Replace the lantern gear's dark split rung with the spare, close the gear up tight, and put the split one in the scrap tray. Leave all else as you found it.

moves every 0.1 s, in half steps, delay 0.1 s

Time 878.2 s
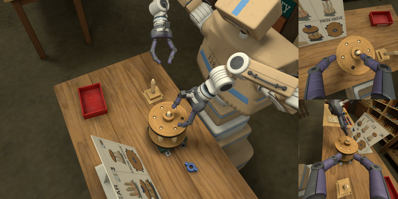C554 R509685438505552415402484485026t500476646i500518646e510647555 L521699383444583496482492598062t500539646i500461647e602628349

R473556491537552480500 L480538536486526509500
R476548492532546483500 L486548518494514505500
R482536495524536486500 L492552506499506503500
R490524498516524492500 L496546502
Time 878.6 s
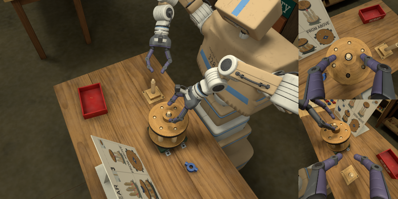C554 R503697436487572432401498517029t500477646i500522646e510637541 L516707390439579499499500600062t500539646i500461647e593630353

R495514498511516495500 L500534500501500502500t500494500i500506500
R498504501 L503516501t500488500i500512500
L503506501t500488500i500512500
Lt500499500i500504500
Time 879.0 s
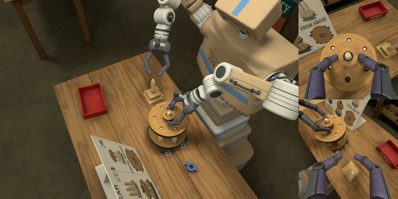C554 R501700436483577438404500526029t500477646i500523646e510634534 L516714390439579500499500600047t500532646i500468647e588633352

R502498499 L502498499t500493497i500511497
Lt500482494i500527491
Lt500471489i500539483
hold
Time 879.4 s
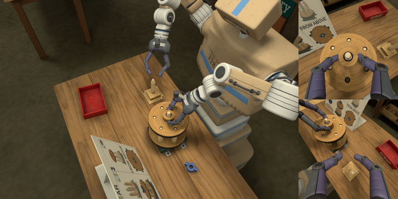C554 R501700436483577438404500526029t500477646i500523646e510634534 L516714390439579500499500600042t500530646i500471646e588633352

Lt500470489i500539483
Lt500471489
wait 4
R504496500 L503496501
hold
R504496500
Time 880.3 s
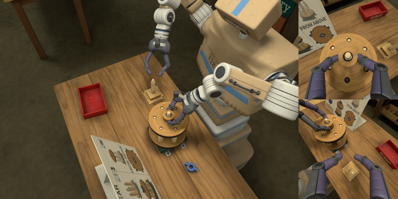C554 R501700436483577438404500526029t500477646i500523646e510633534 L516714390439579500499500600041t500529645i500471646e588633352

hold
hold
L503486501
L503476501
L503466501
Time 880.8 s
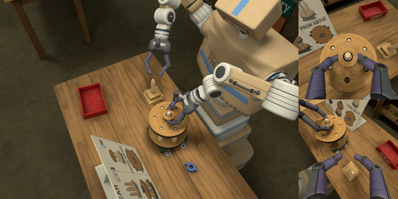C554 R502700436483577438404500526029t500477646i500523646e511633534 L516713390439579500499500600041t500529645i500471646e588633352

L503460501
L502446499
L502434499e530476508
L504424494e537476507
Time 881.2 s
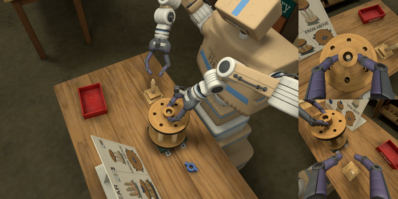C554 R502700436483577438403500526029t500477646i500523646e511633534 L516706390439579500499500600041t500529645i500471646e592630352

L509426482e540484496
L520452448e549504468
L530480415e557522442
L538498393e562536430
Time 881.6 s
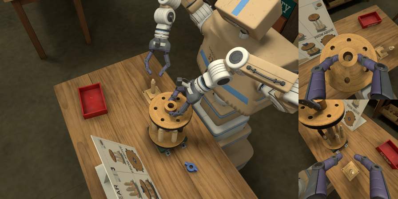C554 R502700436483577438403500526029t500477646i500523646e511633534 L517693385439579500499500600041t500529645i500471646e602627350

L540502390e560552427
R507500492 L540504392e558562430
R516502481 L538506393e557560444
R527504463 L536504399e549556454
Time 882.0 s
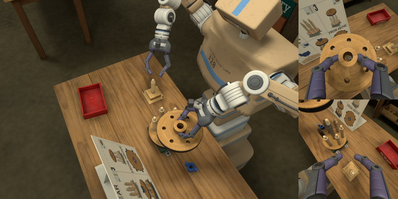C554 R502700435483577438403500526029t500477646i500523646e510633533 L525693362439579500499499600041t500529645i500471646e616638335

R538508444 L534502408e542554462
R546512429 L524500435
R553516421 L514500460
R556514418e524486393 L507496483
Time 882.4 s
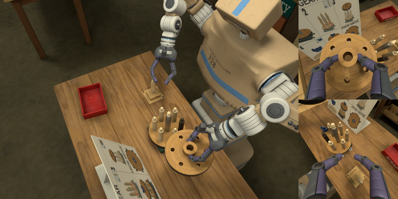C554 R509702424483577438404500526029t500477646i500523646e511629519 L531695343439579500499499600041t500529645i500471646e625648327

R555514420
R554516419
R551516422
R551514425
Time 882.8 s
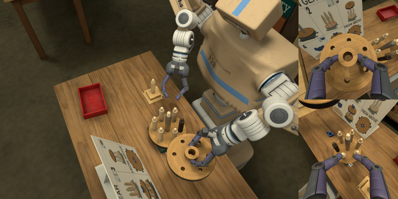C554 R520706406483577439404500526029t500477646i500523646e517628498 L532695341439579500499500600041t500529645i500471646e626649327

R543510437
R530506457
R519502475
R507498492
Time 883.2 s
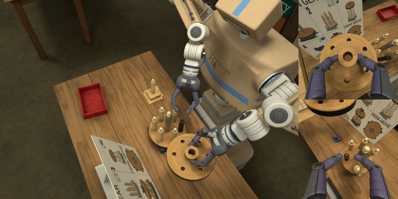C554 R529709392483577439404500526029t500477646i500523646e524630482 L532695341439579500499500600041t500529645i500471646e626649327

R503498501
hold
hold
hold
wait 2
